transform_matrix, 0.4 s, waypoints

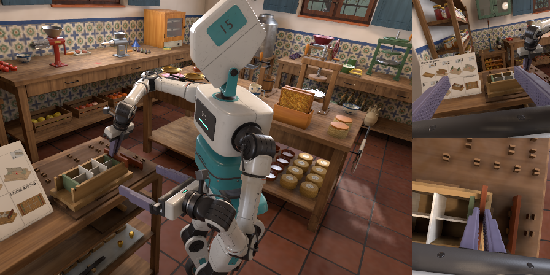R 461 -288 122, 19 -29 -94, -81 -59 1, 9. L 420 257 348, 56 -82 -9, -82 -57 -2, 128. Base. Camera 539 938 853, -36 -81 -46, -93 35 10
right matrix: 0.555 -0.809 0.193 0.461 -0.757 -0.587 -0.287 -0.288 0.345 0.013 -0.938 0.122; gripper: 0.009
left matrix: 0.038 -0.825 0.564 0.420 -0.085 -0.565 -0.821 0.257 0.996 -0.016 -0.092 0.348; gripper: 0.128
base: 0.000 0.000 0.000

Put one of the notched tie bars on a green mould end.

right matrix: 0.557 -0.809 0.186 0.460 -0.757 -0.587 -0.286 -0.288 0.341 0.019 -0.940 0.121; gripper: 0.024
left matrix: 0.038 -0.823 0.566 0.420 -0.085 -0.567 -0.819 0.257 0.996 -0.017 -0.092 0.349
